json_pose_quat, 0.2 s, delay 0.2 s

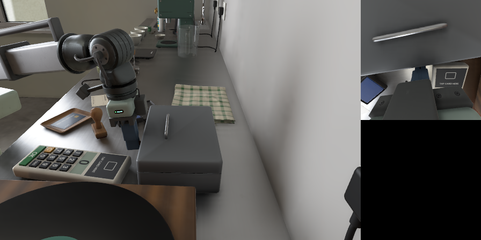R 848 -51 37, 10 4 -99, 34 -94 0, 2. Camera 1125 -487 380, -30 82 -48, 94 35 1
{"arm": {"position": [0.848, -0.051, 0.037], "rotation": [0.010, -0.983, -0.174, -0.054], "gripper": 0.002}}

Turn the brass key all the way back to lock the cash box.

{"arm": {"rotation": [0.011, -0.983, -0.174, -0.054], "gripper": 0.020}}
